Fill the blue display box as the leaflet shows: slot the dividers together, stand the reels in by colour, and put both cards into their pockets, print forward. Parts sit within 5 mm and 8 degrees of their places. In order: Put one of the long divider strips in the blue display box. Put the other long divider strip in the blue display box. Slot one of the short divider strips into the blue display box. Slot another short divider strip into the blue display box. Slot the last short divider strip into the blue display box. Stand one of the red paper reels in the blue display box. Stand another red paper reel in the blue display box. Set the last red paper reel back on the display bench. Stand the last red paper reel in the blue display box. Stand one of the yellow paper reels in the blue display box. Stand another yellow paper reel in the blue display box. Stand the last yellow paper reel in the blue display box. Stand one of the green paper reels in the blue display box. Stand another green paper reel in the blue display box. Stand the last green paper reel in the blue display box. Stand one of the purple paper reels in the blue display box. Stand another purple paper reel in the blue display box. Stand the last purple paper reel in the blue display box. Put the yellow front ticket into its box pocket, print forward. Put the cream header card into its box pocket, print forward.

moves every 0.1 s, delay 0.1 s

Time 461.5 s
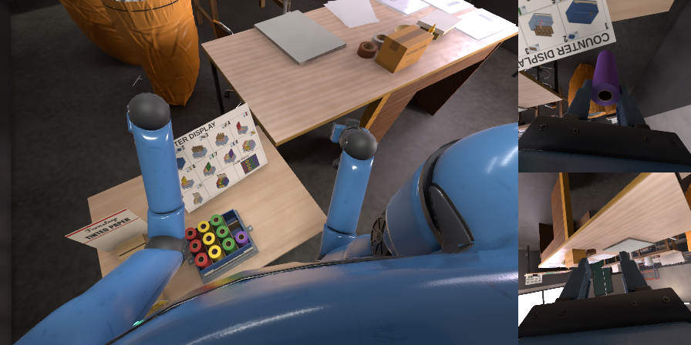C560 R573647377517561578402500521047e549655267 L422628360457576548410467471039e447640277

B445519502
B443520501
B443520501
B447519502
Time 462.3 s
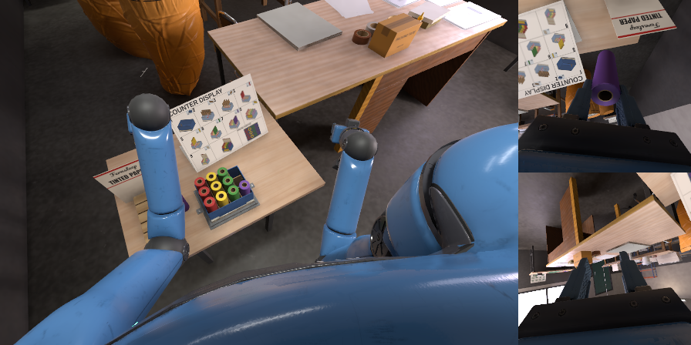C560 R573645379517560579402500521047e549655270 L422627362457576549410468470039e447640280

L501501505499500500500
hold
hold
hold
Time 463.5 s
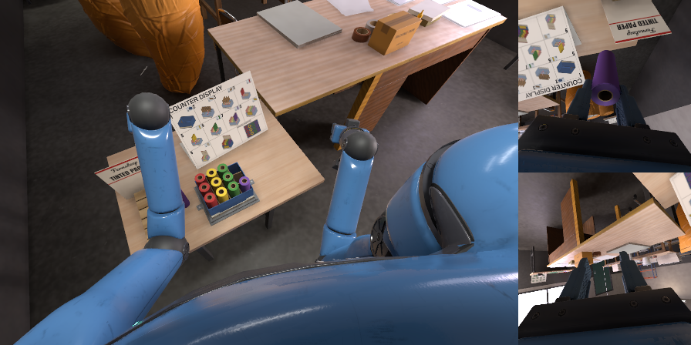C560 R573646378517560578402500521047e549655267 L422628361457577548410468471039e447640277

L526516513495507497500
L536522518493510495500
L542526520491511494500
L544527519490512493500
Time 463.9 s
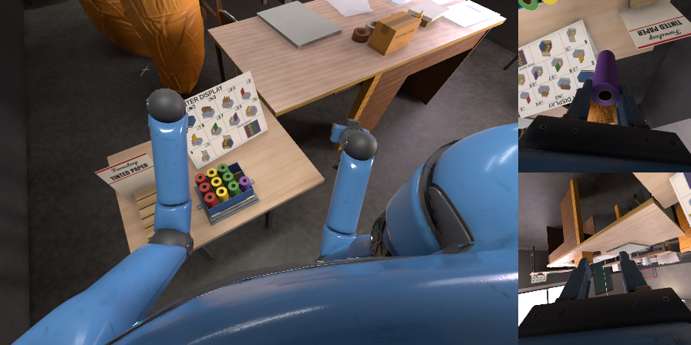C560 R573646378517560578402500521047e549655268 L435636369468583545405471485039e450638281

L546527517490512492500
L547526513491511492500
L548526507490511493500
L549526503489511493500
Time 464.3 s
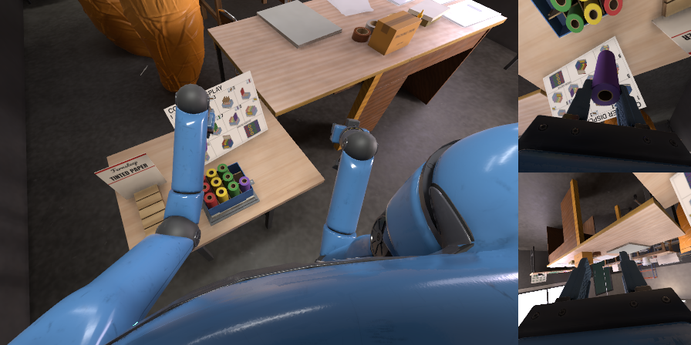C560 R573646378517560578402500521047e549655267 L456649375484592535402481506039e454634285

L549525501489510492500
L548525498490509492500
L543528493491509493500
L534530489493507494500
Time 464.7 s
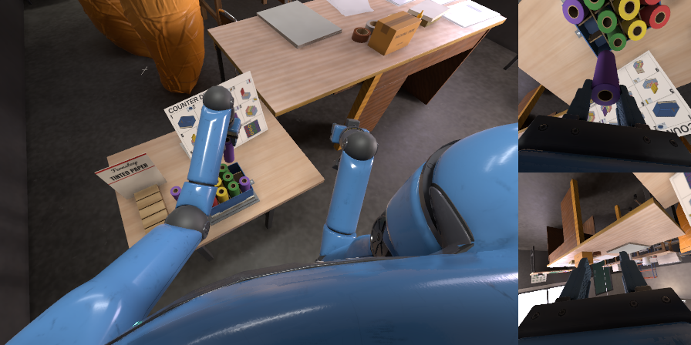C560 R573646378517560578402500521047e549655267 L477661375499598520403494523039e460629289

L519524488496504496500
L506517490
L500509494
hold
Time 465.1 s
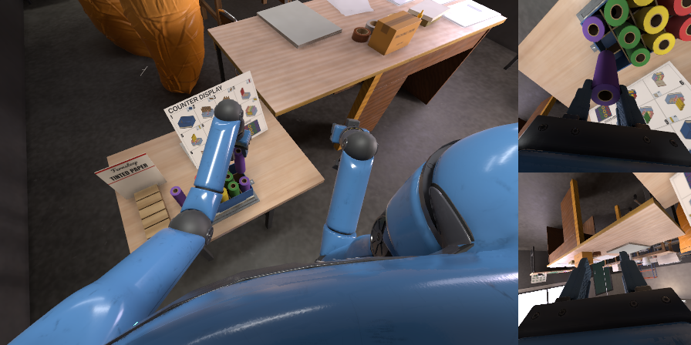C560 R573646378517560578402500521047e549655267 L484671370504599515404500528039e462631287

L500500500
hold
L501498500
L500492500
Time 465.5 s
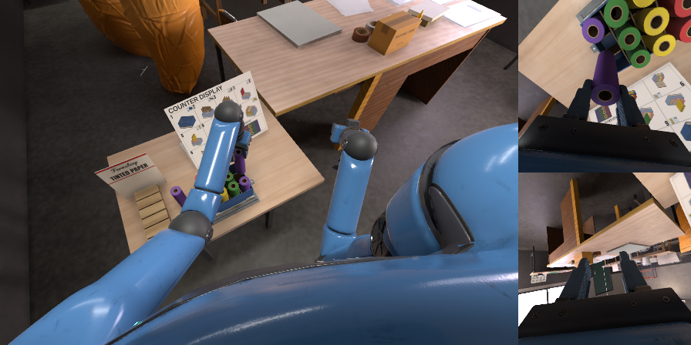C560 R573646378517560578402500521047e549655267 L484671370504599515404500528039e462632286

L500483499
L500470500
L502464500
L512484501
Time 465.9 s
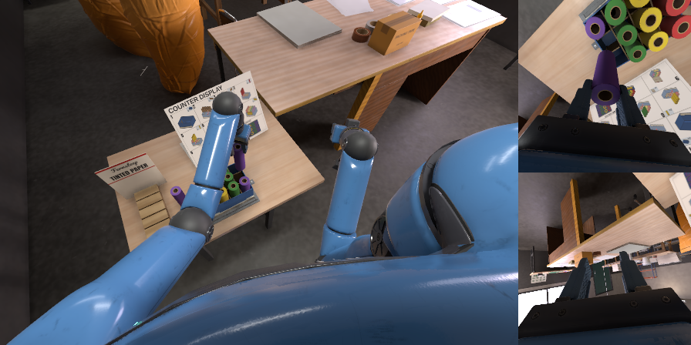C560 R573646378517560578402500521047e549655267 L484661371504599515404500528039e463630288

L523511501
L529529501
L531536501501500499500
L529539500
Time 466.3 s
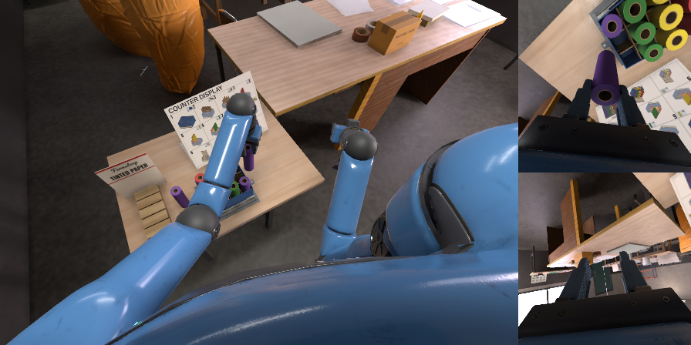C560 R573646378517560578402500521047e549655267 L494667371504599515404500528039e467628289

L526540499
L523540499501500500500
L519538498
L511529498
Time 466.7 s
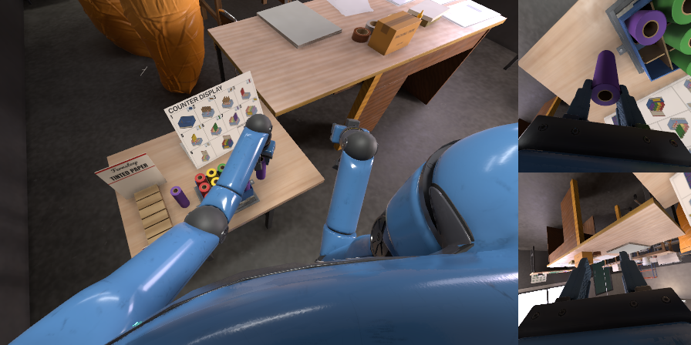C560 R573646378517560578402500521047e549655267 L506685371504599515404500528039e472627288

L503519499
L500509500
hold
hold
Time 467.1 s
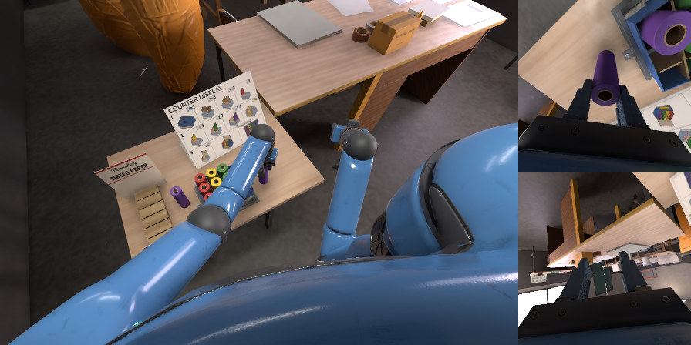C560 R573646378517560578402500521047e549655267 L508693370504599516404500528039e473626288

hold
L500500499
hold
L500503500
L500508500
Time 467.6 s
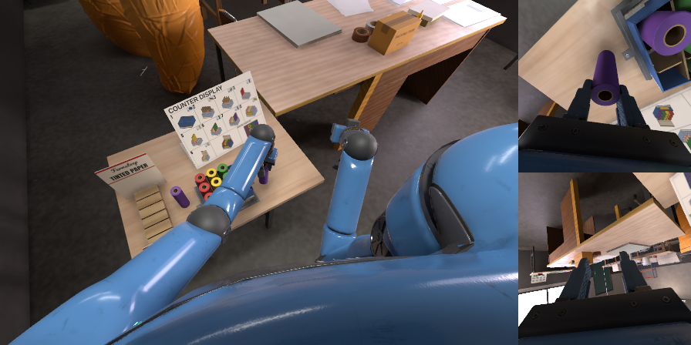C560 R573646378517560578402500521047e549655267 L507693370504599516404500528039e473627288

L500512500
L500514499
L500510499
L500504500
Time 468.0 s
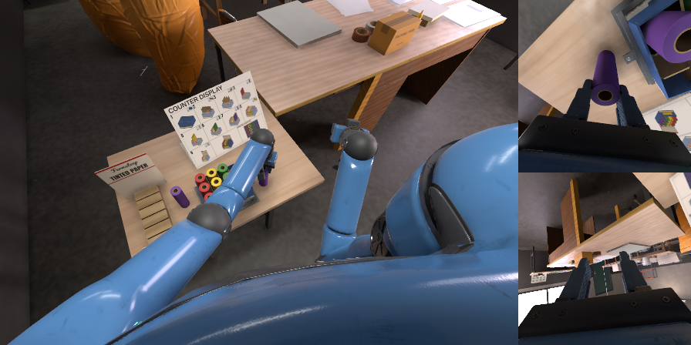C560 R573646378517560578402500521047e549655267 L507699370504599516404500528039e473626289

L500500500501499500524
hold
L500499499500500500500
hold
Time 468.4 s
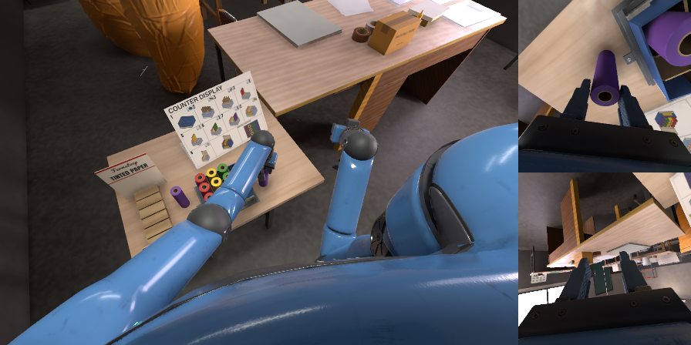C560 R573646378517560578402500521047e549655267 L507699370504599517404500527052e473626289

hold
hold
L500497500
L500492500
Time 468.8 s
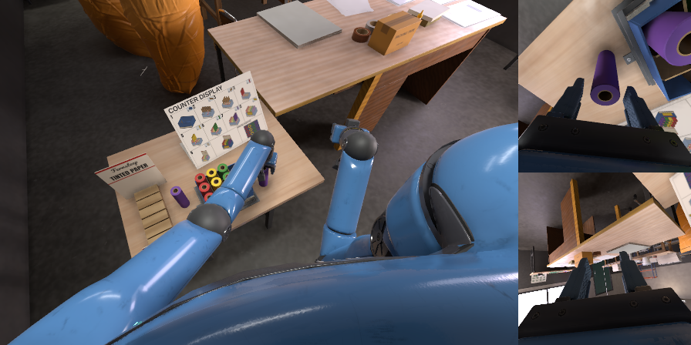C560 R573646378517560578402500521047e549655267 L507699370504599516404500527063e473626289

L500483500499500500500
L500474501
L500473501
L500480500499500500500
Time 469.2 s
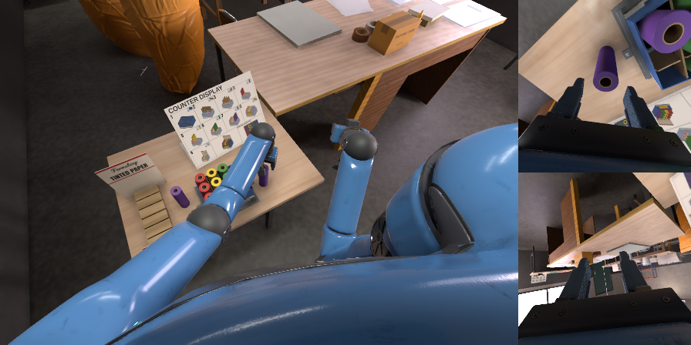C560 R573646378517560578402500521047e549655267 L508690371504599516404500527063e473626288

L500488500
hold
hold
hold
hold
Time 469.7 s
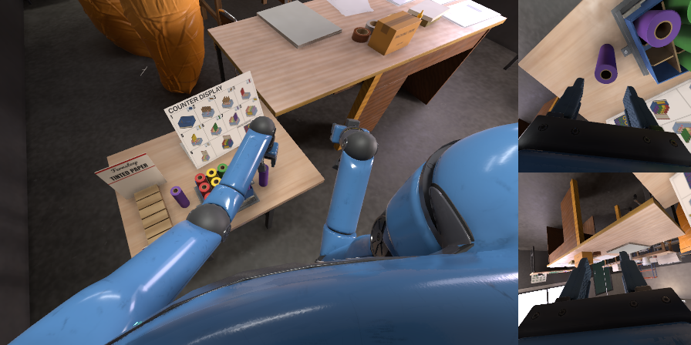C560 R573646378517560578402500521047e549655267 L508686371504599515404500527063e473626289

hold
hold
L499499499
hold
L500500499
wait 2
L500494500
L500491500
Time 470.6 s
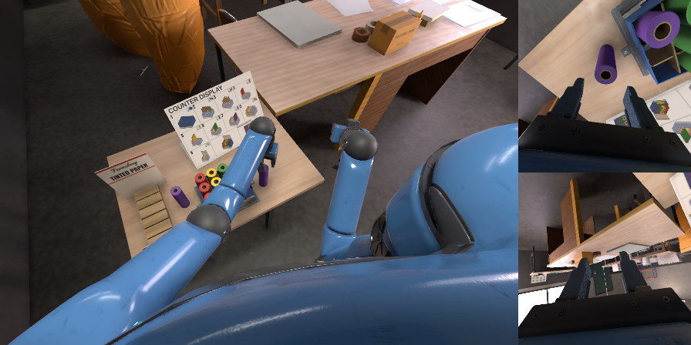C560 R573646378517560578402500521047e549655267 L507686370504599515404500527063e473626288

L500498500
L500507500
L500506500
hold
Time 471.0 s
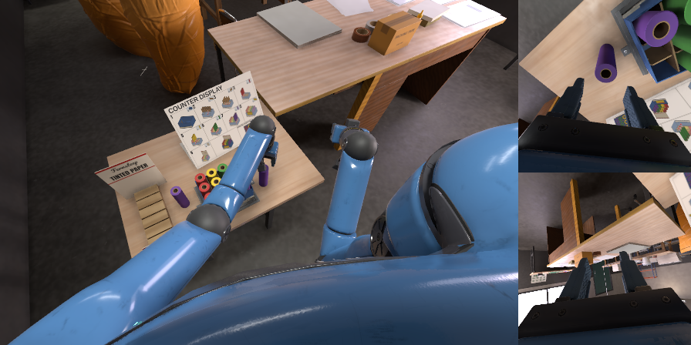C560 R573646378517560578402500521047e549655267 L507685371504599515404500527063e473626288

hold
L500506500
L500514500
L500522499
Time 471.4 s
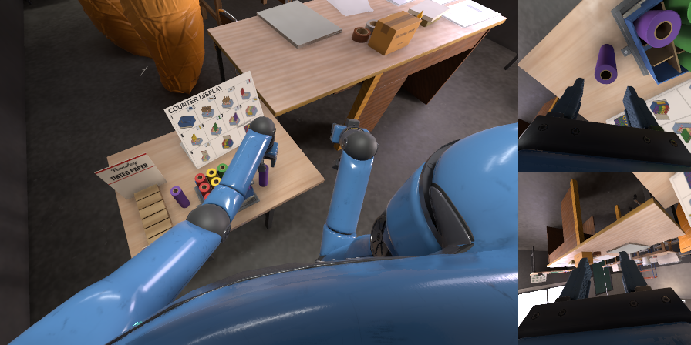C560 R573646378517560578402500521047e549655267 L507686371504599515404500527063e473626288

L500527500
L500524500
L500516500
L500507500
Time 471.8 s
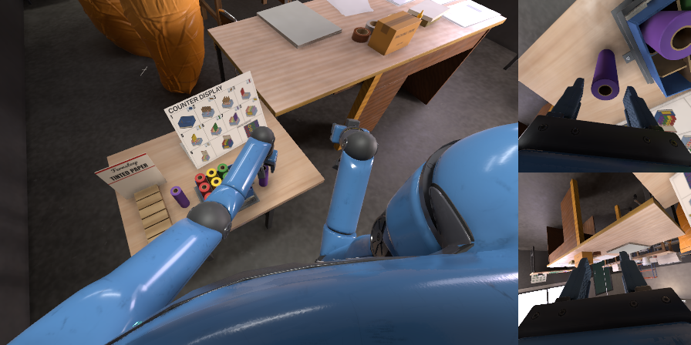C560 R573646378517560578402500521047e549655267 L507697370504599515404500527063e474625290

hold
L500500499
L500500499500500500460
L500500500500500500460
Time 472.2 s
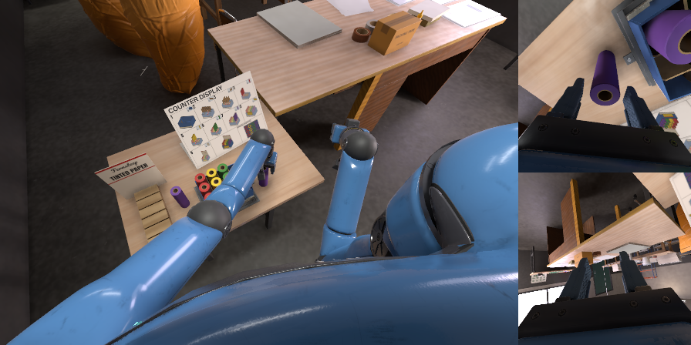C560 R573646378517560578402500521047e549655267 L507699371504599515404500527063e474624290

L500500500500500500460
hold
hold
L500499500500500500460
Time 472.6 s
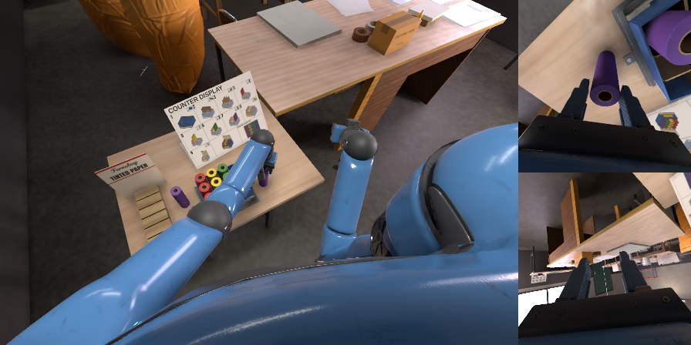C560 R573646378517560578402500521047e549655267 L507699370504599515404500527041e474624290

L500499500500500500490
L500499500500500500490
L500495500500500500490
L500488500
L499477500
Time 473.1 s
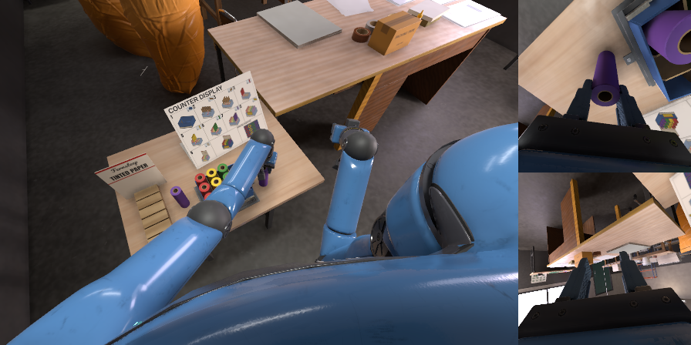C560 R573646378517560578402500521047e549655267 L507699371504599515404500527039e474624290

L498463500
L490457501
L477459502
L468462503
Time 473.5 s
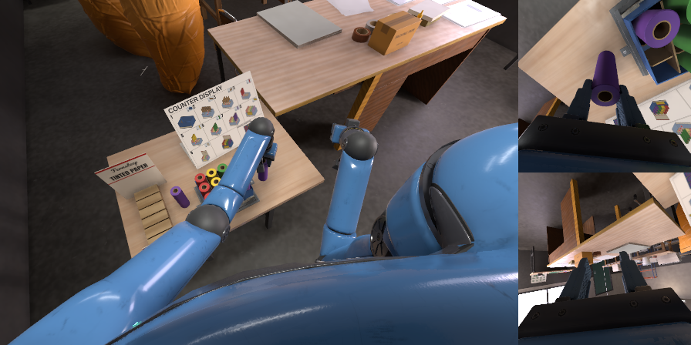C560 R573646378517560578402500521047e549655267 L506684371504599515404500527039e472627288

L463465503
L462474498
L464486493
L473498490
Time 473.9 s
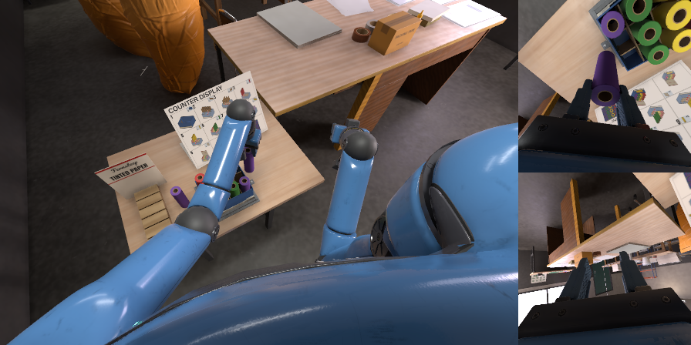C560 R573646378517560578402500521047e549655267 L491670371505599515404500527039e465630288

L486508490
L496509493
L500505497
hold
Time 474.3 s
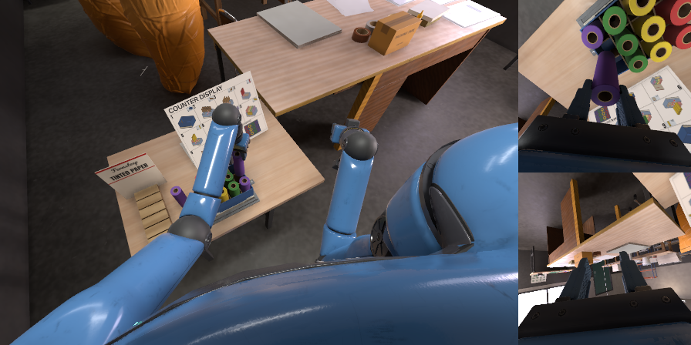C560 R573646378517560578402500521047e549655267 L483671368504599515404500527039e461634284

L500500500
hold
L500495500
L500487500
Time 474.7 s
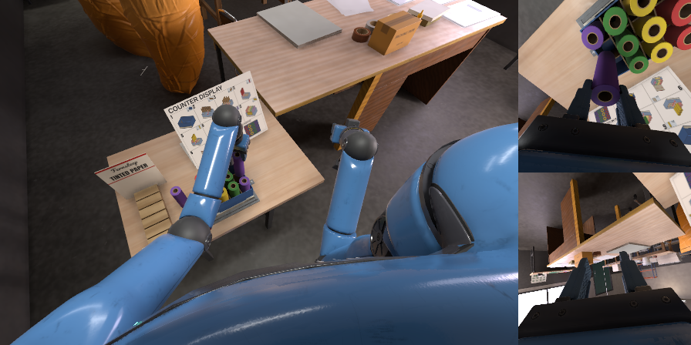C560 R573646378517560578402500521047e549655267 L483672368504599515404500527039e461634284

L500474501501500500500
L501460503
L505471509503500501500
L510502519505499502500
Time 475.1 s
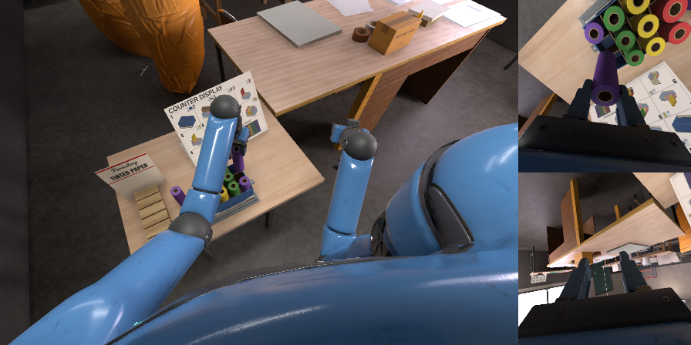C560 R573646378517560578402500521047e549655267 L483661368504599516404500527039e462631287

L513528526506499503500
L513538528507499504500
L513541528508499504500
L513543526507499504500
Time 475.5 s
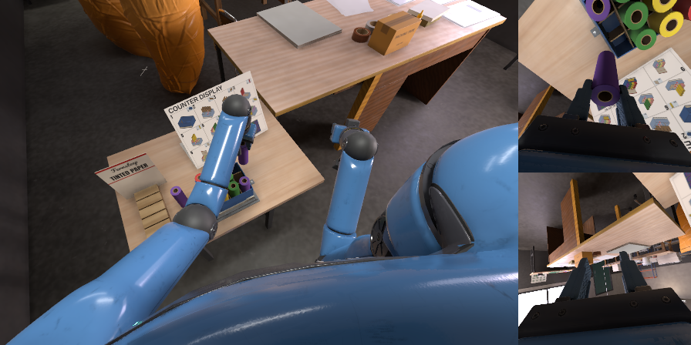C560 R573646378517560578402500521047e549655267 L488669379500597524404493526039e466628290

L510542524507499505500
L504539523509500506500
L507528509506501503500
L521509482497500496500
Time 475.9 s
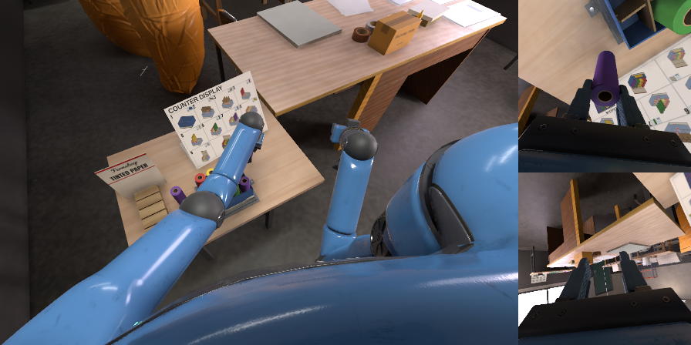C560 R573646378517560578402500521047e549655267 L492687390492593535404483523039e471620295

L530497462489500492500
L530496455487501492500
L524502461488502493500
L514510475492502496500
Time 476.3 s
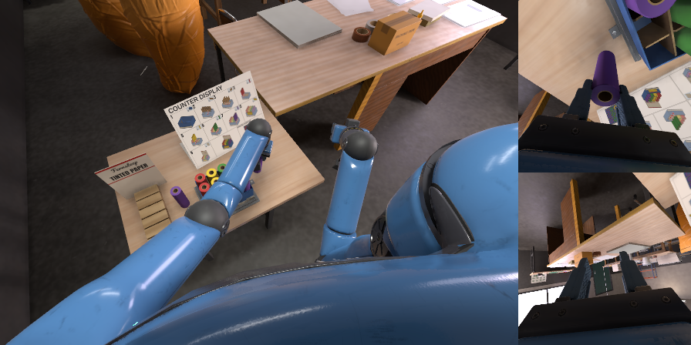C560 R573646378517560578402500521047e549655267 L503689377500597524403494526039e473625289

L506512489496501498500
L502507496
hold
hold
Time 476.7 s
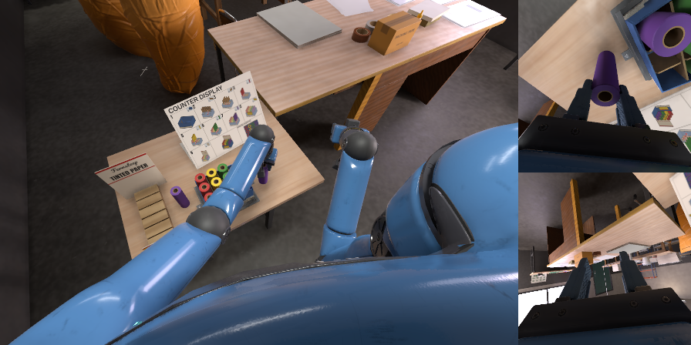C560 R573646378517560578402500521047e549655267 L507693370504599516404500527039e473627287

hold
hold
L500505500
L500511500
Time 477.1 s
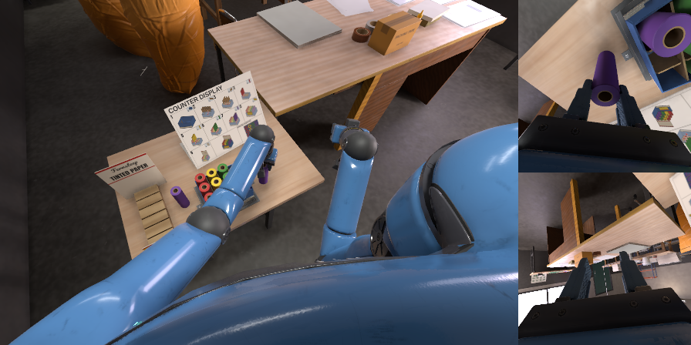C560 R573646378517560578402500521047e549655267 L507693370505599516404500527039e473627288

L500514500
L500512500
L500507500
L500502499500500500524
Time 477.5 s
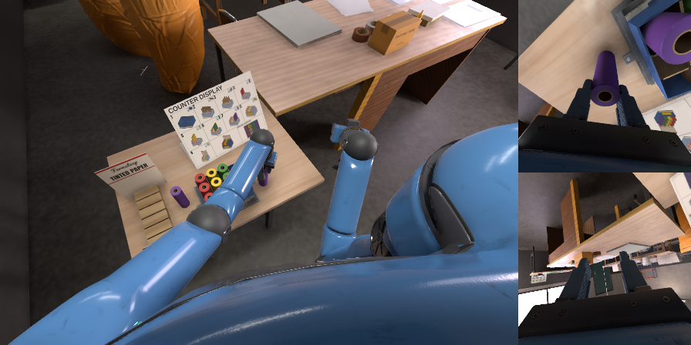C560 R573646378517560578402500521047e549655267 L507698370504599516404500527039e473626288

hold
hold
hold
hold
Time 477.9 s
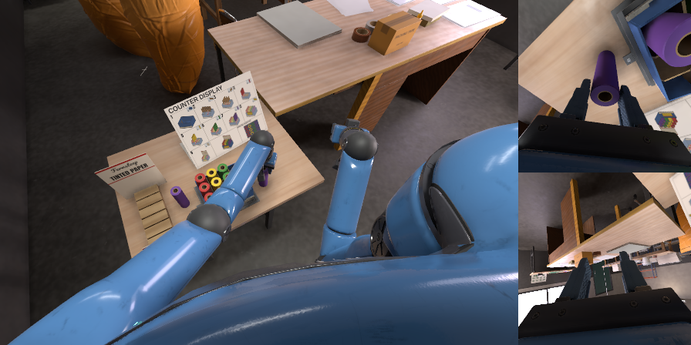C560 R573646378517560578402500521047e549655267 L507699370504599516404500527052e473626289

hold
L499499500
L500494500
L500487500
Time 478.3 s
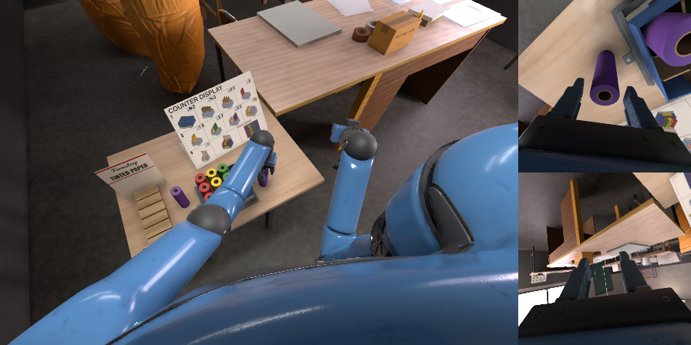C560 R573646378517560578402500521047e549655267 L507699370504599516404500527063e473626288

L500478501
L500472502499500500500
L500475501
L500483501
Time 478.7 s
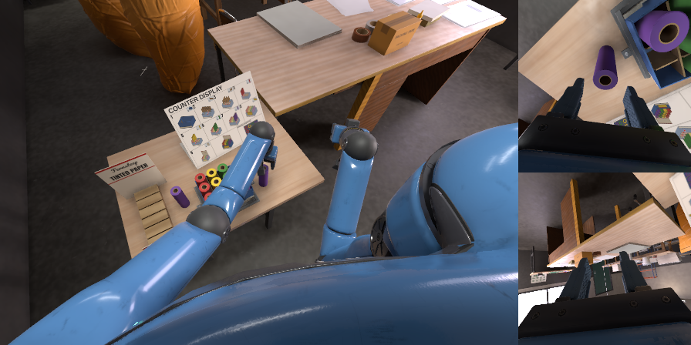C560 R573646378517560578402500521047e549655267 L507688371505599516404500527063e473627288

L500492500
hold
hold
hold
L500495500
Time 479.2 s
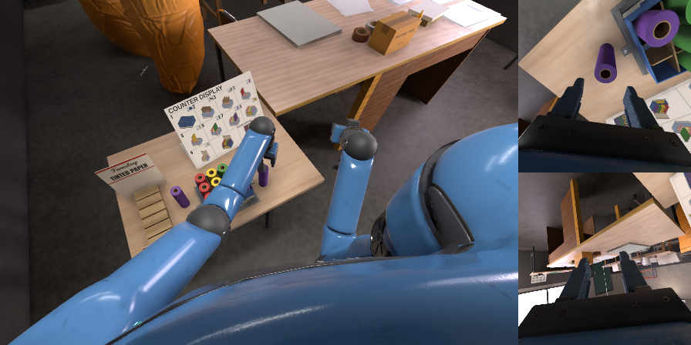C560 R573646378517560578402500521047e549655267 L507685371505599515404500527063e473626288

L500491500
L500498500
L500507500
L500506500
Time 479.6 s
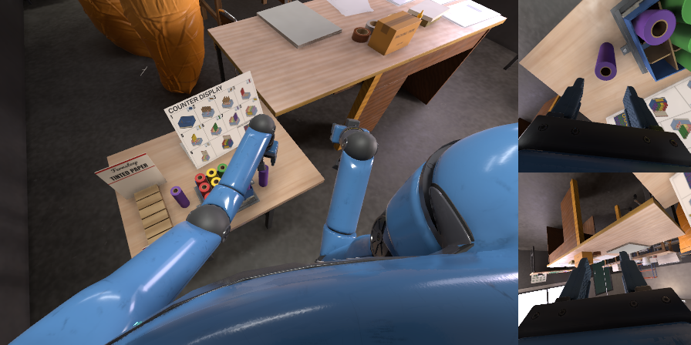C560 R573646378517560578402500521047e549655267 L507684371505599515404500527063e473626288

L500502500
hold
hold
L500506499
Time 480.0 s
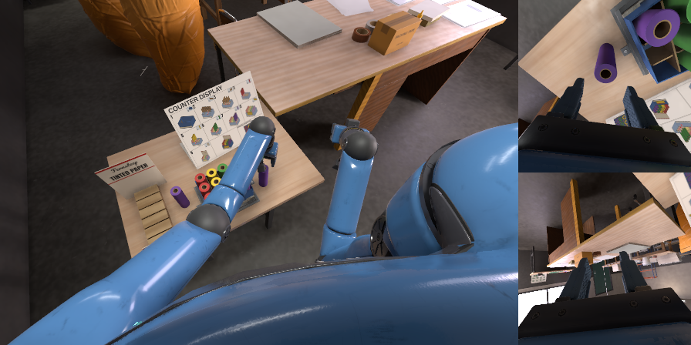C560 R573646378517560578402500521047e549655267 L507686371504599515404500527063e473626288

L500514499
L500522499
L500527500
L500524499
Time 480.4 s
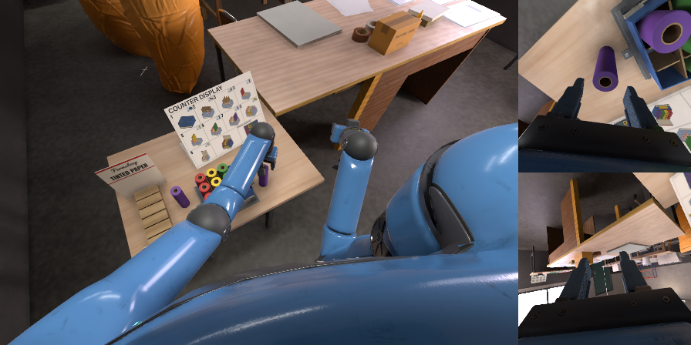C560 R573646378517560578402500521047e549655267 L507693371504599515404500527063e473626289

L500516499
L500507500500500500500
hold
hold
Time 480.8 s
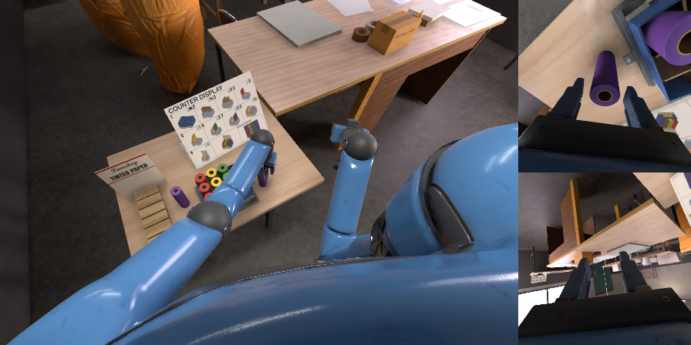C560 R573646378517560578402500521047e549655267 L507699370504599515404500527063e474625290

L500500499500500500460
L500500500500500500460
L500500500500500500460
L500499500500500500460
L500499499500500500460
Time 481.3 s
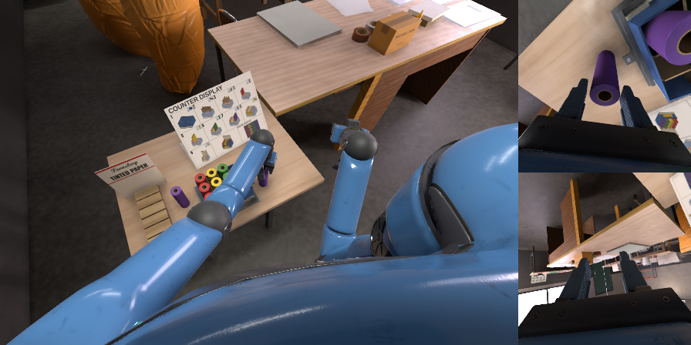C560 R573646378517560578402500521047e549655267 L507699371504599515404500527045e474624290

L500499500500500500490
L500498500500500500490
L500492500500500500490
L500484500
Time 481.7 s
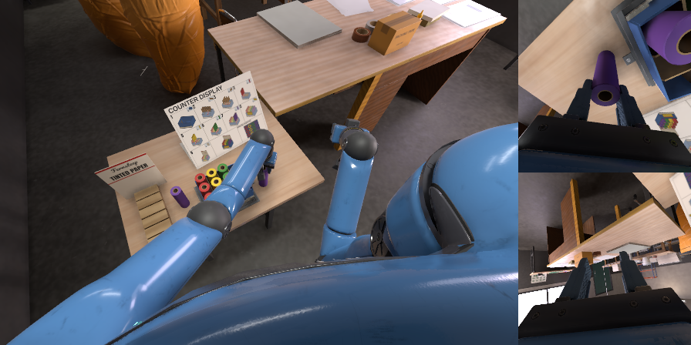C560 R573646378517560578402500521047e549655267 L507699370504599515404500527039e474624290

L499470500
L495459500
L484458501
L472461503
